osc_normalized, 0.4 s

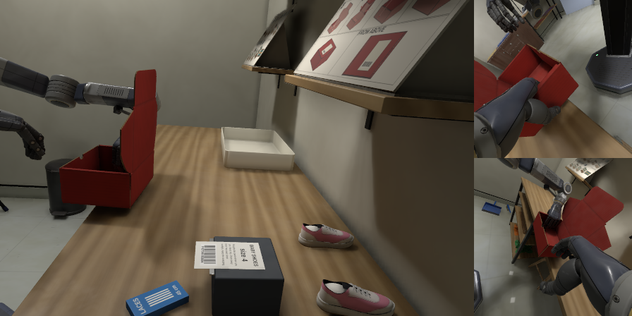R 350 -205 961, 8 18 -98, 74 65 18, 68, tips 15 5 124, 21 89 125, 5 88 125, -13 89 121, -28 91 109. L 560 56 839, 0 -2 -100, 56 83 -2, 2, tips 19 -42 123, 21 -61 125, 4 -57 124, -12 -53 120, -27 -56 108. Base. Camera 605 -909 1193, 30 91 -30, 95 -28 9

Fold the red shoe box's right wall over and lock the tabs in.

[-0.007, 0.013, 0.005, 0.000, 0.000, 0.000, -0.42, 0.000, 0.000, 0.000, 0.000, 0.000, 0.000, 0.000, 0.000, 0.000, 0.000, 0.000, 0.000, 0.000, 0.000, 0.000, -0.007, 0.012, 0.003, 0.000, 0.000, 0.000, 1.00, 0.000, 0.000, 0.000, 0.000, 0.000, 0.000, 0.000, 0.000, 0.000, 0.000, 0.000, 0.000, 0.000, 0.000, 0.000, 0.085, -0.076, 0.014]
